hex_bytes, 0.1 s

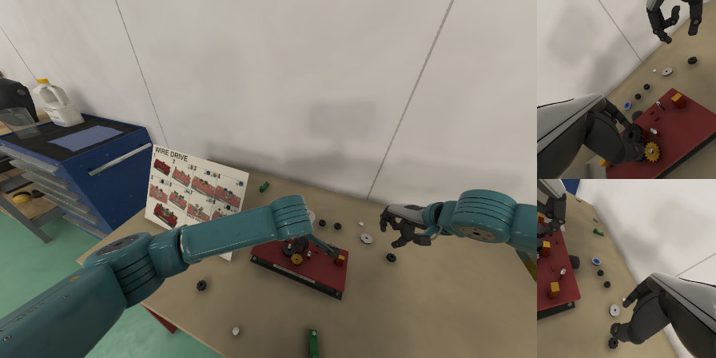R 328 437 317, 0 100 0, -12 0 99, 21, tips 15 22 124, 15 72 125, 7 44 74. L 91 457 314, -1 100 -1, -38 -1 -92, 19, tips 15 -23 124, 16 -70 125, 6 -45 63. Base. Camera 601, 0 61 79, 100 0 0

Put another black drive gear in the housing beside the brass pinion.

800800800800800800C8E8008008008008008008008008008507E0848800800800F60800800800800800800800800800800800800
